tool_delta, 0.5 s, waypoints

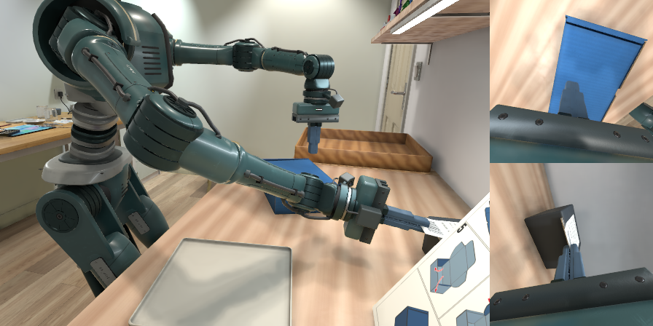R 318 263 537, 96 18 -22, 18 -98 -4, 0. L 185 205 857, 1 100 -1, -99 1 -14, 0. Base. Camera 345, 1 28 96, 100 -2 0

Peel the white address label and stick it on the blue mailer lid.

R516537458486505499501 L500499500500500500501 B500500500
